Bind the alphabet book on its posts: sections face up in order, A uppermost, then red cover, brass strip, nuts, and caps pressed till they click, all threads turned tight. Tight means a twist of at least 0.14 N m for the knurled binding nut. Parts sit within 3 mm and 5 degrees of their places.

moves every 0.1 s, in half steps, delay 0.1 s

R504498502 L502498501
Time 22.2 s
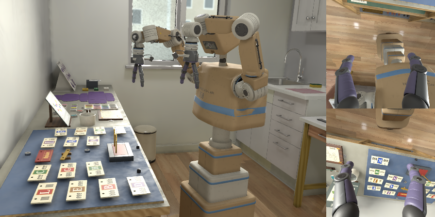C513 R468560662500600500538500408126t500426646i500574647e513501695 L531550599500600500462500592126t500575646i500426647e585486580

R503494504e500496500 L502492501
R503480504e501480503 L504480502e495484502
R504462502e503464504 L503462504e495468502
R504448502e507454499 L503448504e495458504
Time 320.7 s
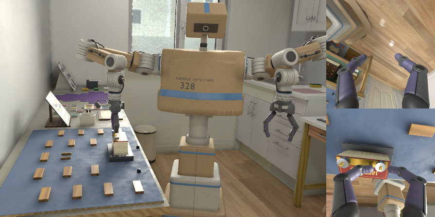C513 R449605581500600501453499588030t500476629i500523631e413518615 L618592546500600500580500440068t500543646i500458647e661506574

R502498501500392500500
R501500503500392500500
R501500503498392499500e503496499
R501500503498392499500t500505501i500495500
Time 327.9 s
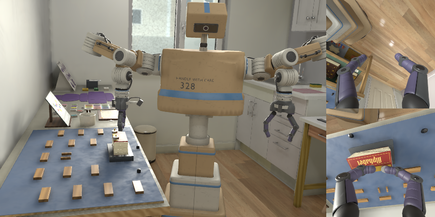C513 R462599559500600501499501400022t500480630i500518630e428511596 L618593545500600500580500440068t500543646i500458647e661506574

R550538416498498499500e573516428
R548544419497496501500e573532432
R548550419e575540437
R547550423
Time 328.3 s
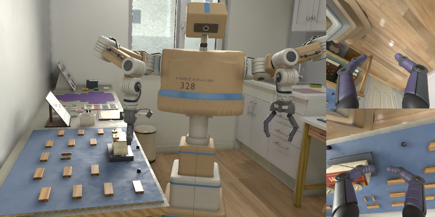C513 R472609541500600501501501400025t500479630i500520630e443517581 L618592546500600500580500440068t500543646i500458647e661506574

R543548425
R537542438496498498500
R524530458
R511516474
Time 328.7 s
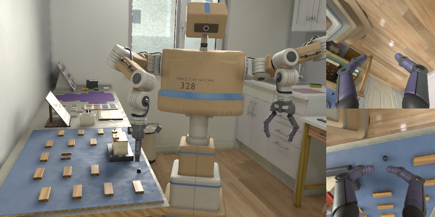C513 R480617528500600501502501400025t500479630i500521630e458524573 L618593545500600500580500440068t500543646i500458647e661506574

hold
hold
hold
R498498504
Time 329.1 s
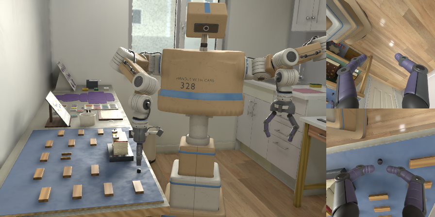C513 R481618526500600500502500400025t500479630i500521630e460525572 L618592546500600500580500440068t500543646i500458647e661506574

hold
hold
R497500505
R495500506
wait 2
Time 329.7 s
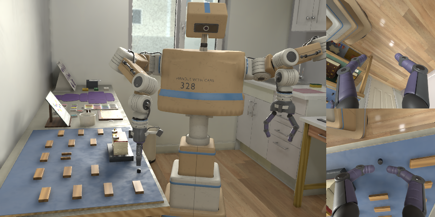C513 R480619526500600500502500400025t500479630i500521630e459525572 L618593546500600500580500440068t500543646i500458647e661506574

hold
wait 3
R501508503
R501518503
R498530504502500501500
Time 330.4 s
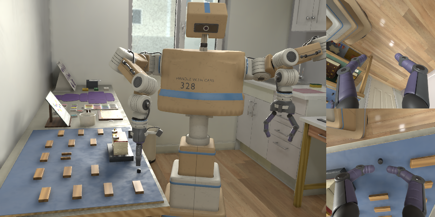C513 R480620526500600500502500400025t500479630i500521630e459527572 L618593546500600500580500440068t500543646i500458647e661506574

R496534503
R498530504
R498518504t500507500i500495500
R498508504
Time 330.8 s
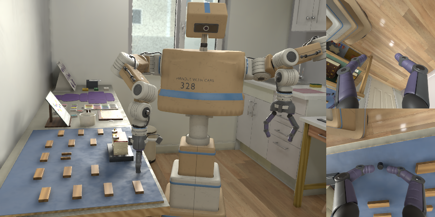C513 R480627526500600501502501400025t500479630i500520630e461531571 L618593546500600500580500440068t500543646i500458647e661506574

R498502504
Rt500503500i500495500
Ri500495500
Rt500497500i500499500
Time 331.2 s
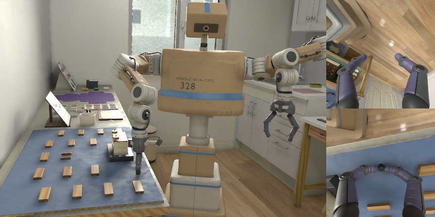C513 R480628527500600500502500400012t500486630i500515631e461532571 L618593546500600500580500440068t500543646i500458647e661506574

Rt500499498i500498498
Rt500502497i500495497
Rt500505497i500493496
Rt500504498i500494497
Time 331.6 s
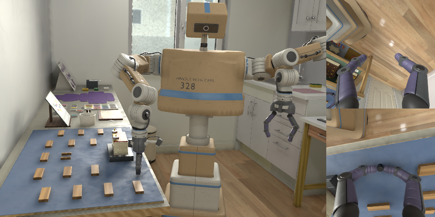C513 R480628527500600500502500400011t500485629i500513629e461532571 L618593546500600500580500440068t500543646i500458647e661506574

Rt500505499i500494498
R498494504
R498482504i500493497
R496466507i500492496
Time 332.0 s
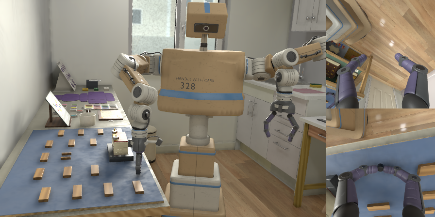C513 R480627527500600501502501400010t500487629i500513630e461531571 L618593546500600500580500440068t500543646i500458647e661506574

R486444527
R472432551e442446524
R462428566e430442536
R457430575500500500500e428450544
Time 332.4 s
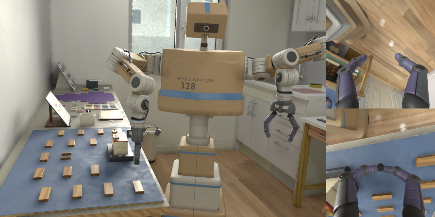C513 R476615533500600500502500400010t500486630i500513630e449520577 L618592546500600500580500440068t500543646i500458647e661506574

R454434580e426458552
R452436581e430460558
R449446586
R447458590
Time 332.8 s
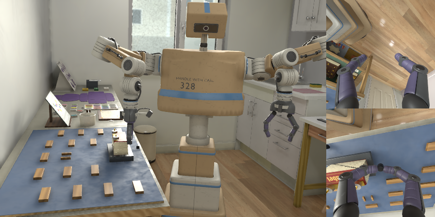C513 R467602549500600499502499400010t500486630i500513630e433512590 L618592546500600500580500440068t500543646i500458647e661506574

R444472595e439476574
R443486597e442486578
R446496596e441506580
R450502589e448520575
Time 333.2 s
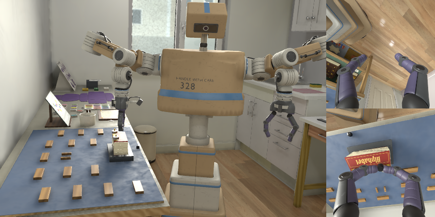C513 R456598568500600499502499400010t500486630i500513630e419510608 L618592546500600500580500440068t500543646i500458647e661506574

R460504569
R474502547
R489500521
R498498508
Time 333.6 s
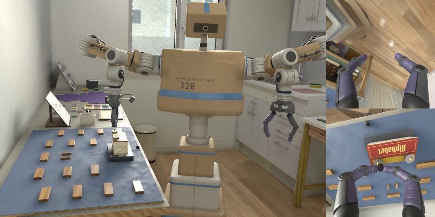C513 R449599581500600499502499400010t500486630i500513630e413514618 L618592546500600500580500440068t500543646i500458647e661506574

hold
hold
hold
hold
hold
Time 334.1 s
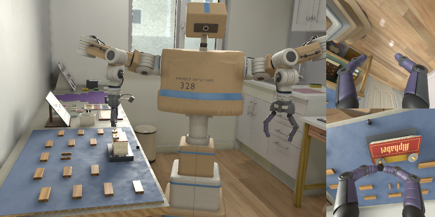C513 R449599581500600500502500400010t500486630i500513630e413514617 L618592546500600500580500440068t500543646i500458647e661506574

R502496501
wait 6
R502504501
R502510501
R501512503
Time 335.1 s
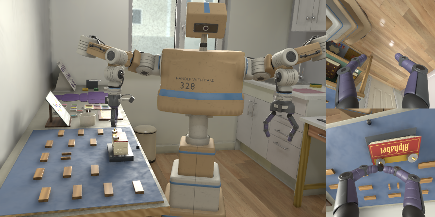C513 R449600581500600500502500400010t500486630i500513630e414514617 L618592546500600500580500440068t500543646i500458647e661506574

R501510503
R501506503
R501504503
hold
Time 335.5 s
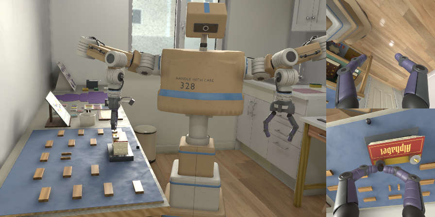C513 R449602581500600500502500400010t500486630i500513630e413515616 L618592546500600500580500440068t500543646i500458647e661506574

hold
hold
R502502501t500508496i500487493
R502504501
Rt500503499i500496498
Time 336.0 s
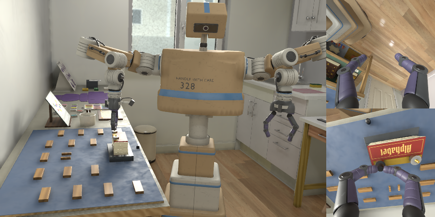C513 R449603581500600500502500400009t500487630i500513630e413516616 L618592546500600500580500440068t500543646i500458647e661506574

R501496503t500499500i500501500
Rt500496500i500503500
Rt500495500i500505500
R499490502
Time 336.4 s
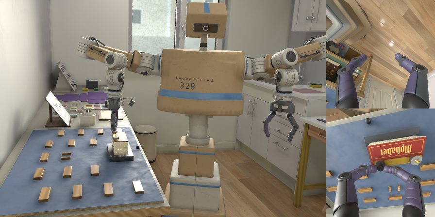C513 R449603581500600500502500400016t500483630i500515630e413516616 L618592546500600500580500440068t500543646i500458647e661506574

R499484502
R501480503
R501480503t500507500i500495500
Rt500506500i500495500
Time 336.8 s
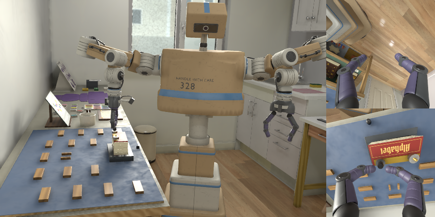C513 R449599581500600500502500400018t500483630i500517630e413515617 L618592546500600500580500440068t500543646i500458647e661506574

R501498503t500505500i500495500
Rt500503500i500495500
Ri500495500
Rt500503500i500495500
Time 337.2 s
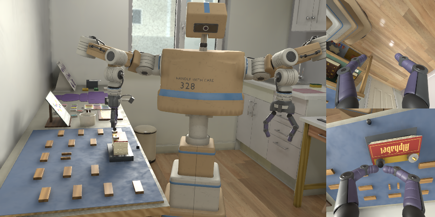C513 R449599581500600500502500400005t500489630i500511631e413515617 L618592546500600500580500440068t500543646i500458647e661506574

Rt500503500i500495500
Rt500504500i500495500
Rt500504500
R501504503t500502500i500499500
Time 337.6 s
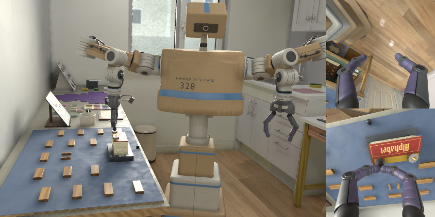C513 R449599581500600500502500400000t500492630i500506631e413515617 L618592546500600500580500440068t500543646i500458647e661506574

R501510503t500502499i500496498
R501514503
R501518503t500506497i500489494
R499522502t500510494i500483489
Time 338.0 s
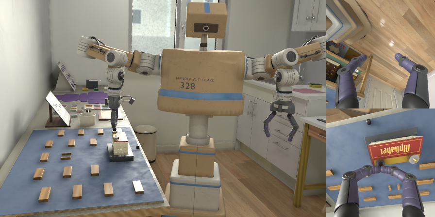C513 R449601581500600500502500400000t500493628i500506629e413515617 L618592546500600500580500440068t500543646i500458647e661506573

R499526502t500512493i500479487
hold
Rt500511496i500481490
hold
hold
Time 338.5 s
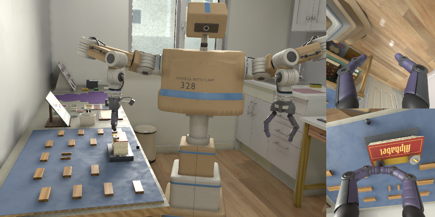C513 R449602581500600499502500400000t500494626i500505626e413516616 L618593546500600500580500440068t500543646i500458647e661506573

R498512504
R498502504i500481491
R498494504t500506498i500488495
R498488504t500495501i500503500
R500490504t500488502i500513502
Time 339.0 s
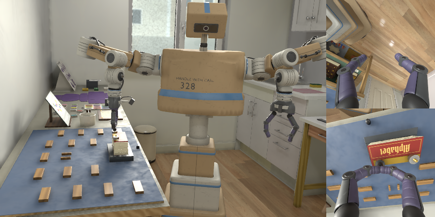C513 R449601581500600500502500400000t500493628i500504629e413515617 L618593545500600500580500440068t500543646i500458647e661506574

Rt500489502i500514502
hold
hold
R501504503t500499500
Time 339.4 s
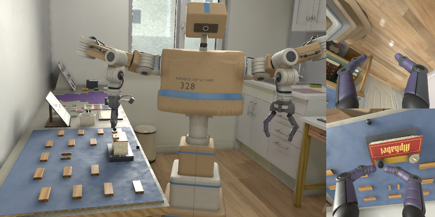C513 R449600581500600500502500400019t500482630i500517630e413515617 L618592546500600500580500440068t500543646i500458647e661506574

R501512503
R499514502e504500493
R499512502t500506500i500495500
R502508501
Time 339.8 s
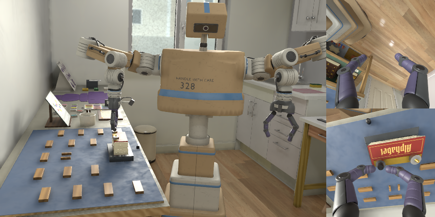C513 R449603581500600500502500400020t500481630i500518631e413516616 L618592546500600500580500440068t500543646i500458647e661506574

R501504503i500495500
Rt500498500i500495500
Rt500501499i500496498
Rt500506496i500488493
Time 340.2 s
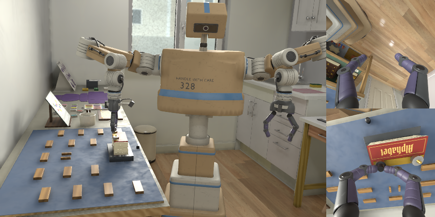C513 R449604581500600500502500400011t500485630i500513631e413516616 L618592546500600500580500440068t500543646i500458647e661506574

Rt500512492i500482487
Rt500512492i500481487
Rt500513493i500480487
R501494503
R501492503
R502492501
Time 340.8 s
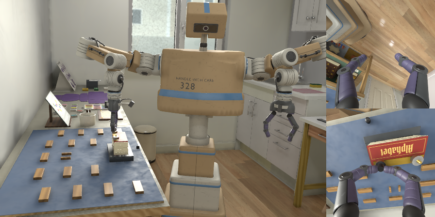C513 R448604581500600500502500400009t500487629i500513630e413516616 L618592546500600500580500440068t500543646i500458647e661506574

hold
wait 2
R501498503t500506497i500488494
R501502503t500501500i500499500
Rt500498500i500502500
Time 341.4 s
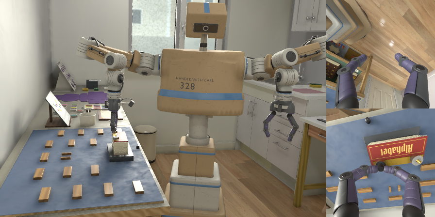C513 R448604581500600500502500400009t500487630i500513631e413516616 L618592546500600500580500440068t500543646i500458647e661506574

Rt500496500i500504500
Rt500493500i500506499
Rt500493501i500506500
Rt500497500i500503500
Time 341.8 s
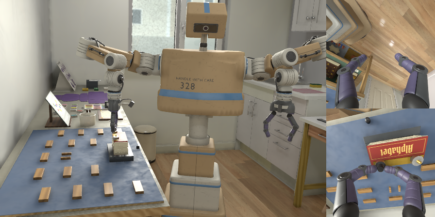C513 R449604581500600500502500400020t500481630i500517630e413516616 L618592546500600500580500440068t500543646i500458647e661506574

hold
R501494503
R501482503
R501468503
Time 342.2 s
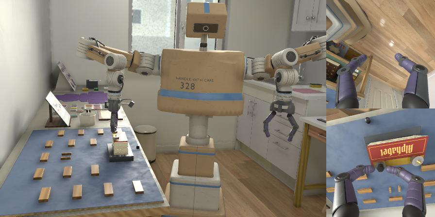C513 R449603581500600500502500400023t500480630i500520631e413516616 L618592546500600500580500440068t500543646i500458647e661506574

R501462503
R502462501
R502476501
hold
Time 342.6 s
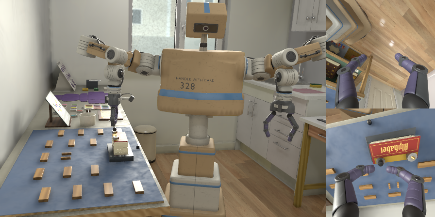C513 R449596581500600500502500400023t500480630i500520631e413513618 L618592546500600500580500440068t500543646i500458647e661506574

R499498502
hold
B499500499
B495501490
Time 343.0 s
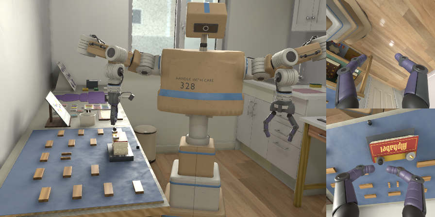C513 R448596581500600500502500400023t500480630i500520631e413513618 L618592546500600500580500440068t500543646i500458647e661506574

B488502475
R502496505 B483502465
B485502469
B492501484
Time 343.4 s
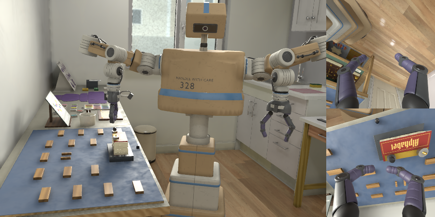C513 R446596594500600500495500400023t500480630i500520631e414513635 L612592546500600500575500434068t500543646i500458647e657506570

hold
hold
hold
hold
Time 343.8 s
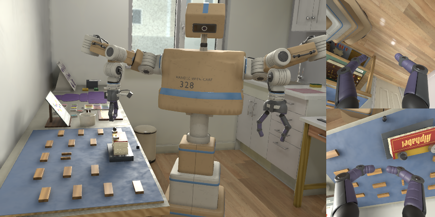C513 R445596596500600500493500400023t500480630i500520631e414513636 L611593545500600500574500433068t500543646i500458647e656506570

hold
hold
hold
R514500498500498500500t500499500i500501500
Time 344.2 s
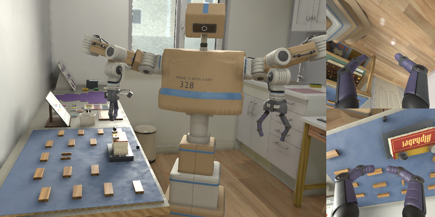C513 R445596596500600500493500400023t500480630i500520631e414513636 L611592546500600500574500433068t500543646i500458647e656506570

R532502499500494500500
R556516495500488500500
R576532492500484500500
R582548490500482500500
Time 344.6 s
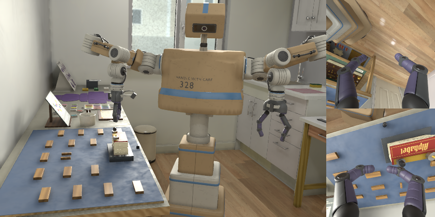C513 R454599595499600500499500400025t500479630i500520631e418512626 L611592546500600500574500433068t500543646i500458647e656506570

R580560489499484497500
R572568492499486497500e548530415
R562568494498488499500e548534424
R545552496498490499500
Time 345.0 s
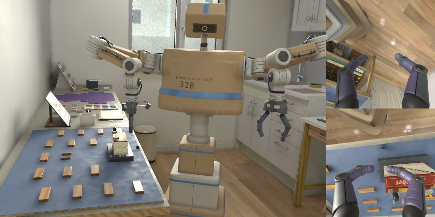C513 R469612592499600500510501401025t500479630i500520631e428517607 L611592546500600500574500433068t500543646i500458647e656506570

R528532499
R513514502499496497500
hold
R499498502500500500500
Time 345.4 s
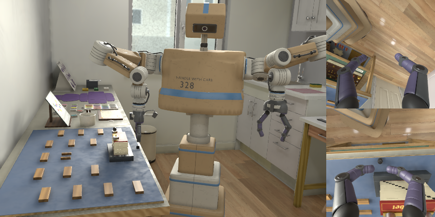C513 R475619592500600500515500401025t500479630i500520631e431520603 L611592546500600500574500433068t500543646i500458647e656506570

hold
hold
hold
hold
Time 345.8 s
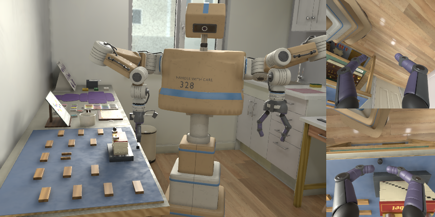C513 R475619592500600500514500401025t500479630i500520631e431520603 L611592546500600500574500433068t500543646i500458647e656506570

R501498503
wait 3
R501508503
R500518504
R500528504
R498534504
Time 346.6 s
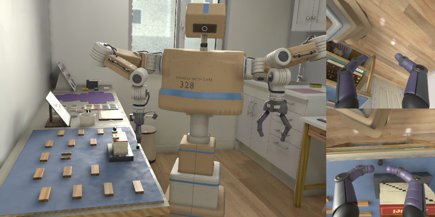C513 R475621592500600500514500401025t500479630i500520631e431523602 L611592546500600500574500433068t500543646i500458647e656506570

R499530502
R501518503t500506500i500495500
R501508503
Ri500495500
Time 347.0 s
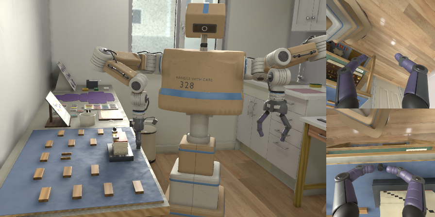C513 R475627592500600500514500401020t500482630i500518631e432527601 L611592546500600500574500433068t500543646i500458647e656506570

R499500502t500503500i500495500
Ri500495500
Rt500502500i500495500
Rt500499499i500498498
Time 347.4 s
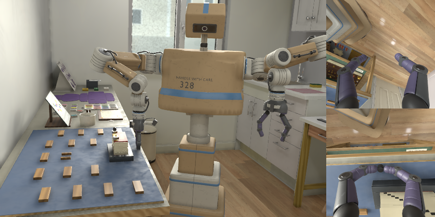C513 R475628592500600500514500401011t500485630i500513631e432527601 L611592546500600500574500433068t500543646i500458647e656506570

Rt500501498i500496497
Rt500503497i500493495
Rt500504498i500494497
Rt500505498i500493497
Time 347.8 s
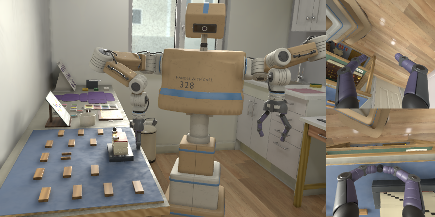C513 R475628592500600500514500401010t500485629i500512629e432527601 L611592546500600500574500433068t500543646i500458647e656506570

R502494501
R502482501
R498464499
R488440485
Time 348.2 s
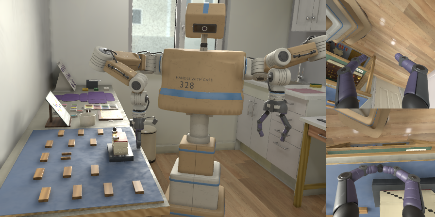C513 R475624592500600500514500401010t500486629i500512630e431525602 L611593546500600500574500433068t500543646i500458647e656506570

R476420468500498500500e485440528
R467412454e488440532
R461412444e491444531
R457426435500498500500e498458521
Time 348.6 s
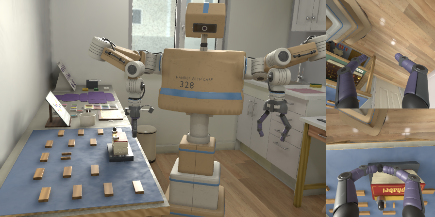C513 R468607583500600500515500401010t500486629i500512630e428513609 L611593546500600500574500433068t500543646i500458647e656506570

R451438425
R446460421
R446478421500498500500
R460492439
